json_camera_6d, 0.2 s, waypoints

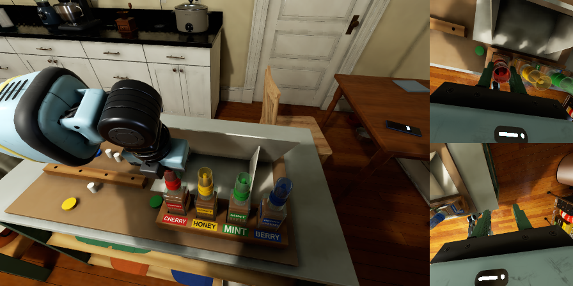R 438 35 322, 0 71 71, 99 11 -11, 49. L -103 67 425, 3 50 86, 99 11 -10, 33. Base. Head -1 45. Camera 574, 0 -71 -71
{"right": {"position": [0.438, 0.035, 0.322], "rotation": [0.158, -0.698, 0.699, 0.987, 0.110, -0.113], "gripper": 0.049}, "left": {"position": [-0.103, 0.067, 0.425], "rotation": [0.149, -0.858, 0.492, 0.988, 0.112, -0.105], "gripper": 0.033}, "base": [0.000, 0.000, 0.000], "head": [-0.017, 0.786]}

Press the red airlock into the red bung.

{"right": {"position": [0.438, 0.035, 0.322], "rotation": [0.158, -0.698, 0.699, 0.987, 0.110, -0.113], "gripper": 0.049}, "left": {"position": [-0.103, 0.075, 0.432], "rotation": [0.147, -0.858, 0.492, 0.988, 0.105, -0.111], "gripper": 0.019}, "base": [0.000, 0.000, 0.000], "head": [-0.016, 0.786]}
